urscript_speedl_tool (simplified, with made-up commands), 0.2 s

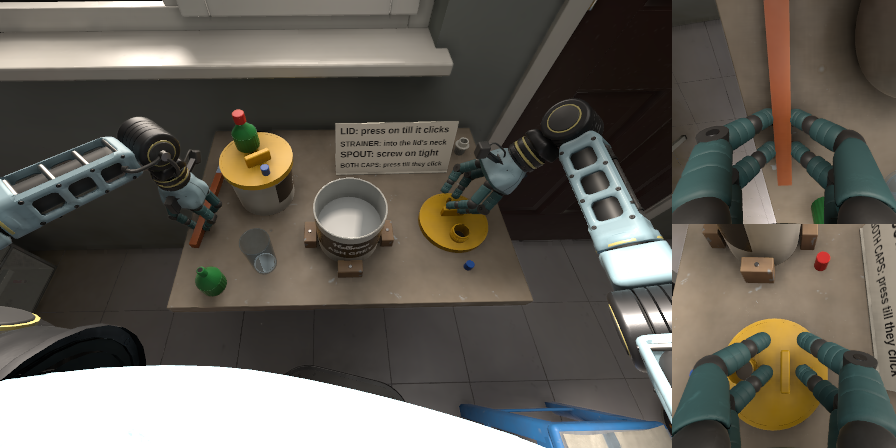R 250 506 373, -57 82 -4, -6 1 100, 24, tips 19 -20 132, 19 20 131, -19 20 131, -19 -19 131. L -297 561 359, 0 100 0, 99 0 -12, 9, tips 19 11 130, 19 -15 130, -19 -13 130, -19 12 130. Base. Camera 580, 0 85 52, 100 0 0

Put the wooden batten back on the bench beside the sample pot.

right: speedl(in_tool([0.000, 0.000, 0.000, 0.00, 0.00, 0.00]), a=5)
right: rq_move(201)
right: set_thumb([0.000, 0.000, 0.000])
right: set_index([0.000, 0.000, 0.000])
right: set_middle([0.000, 0.000, 0.000])
right: set_ring([0.000, 0.000, 0.000])
left: speedl(in_tool([-0.002, -0.001, 0.003, 0.00, 0.00, 0.00]), a=5)
left: rq_move(255)
left: set_thumb([0.000, 0.000, 0.000])
left: set_index([0.000, 0.000, 0.000])
left: set_middle([0.000, 0.000, 0.000])
left: set_ring([0.000, 0.000, 0.000])
set_base([0.000, 0.000, 0.00])
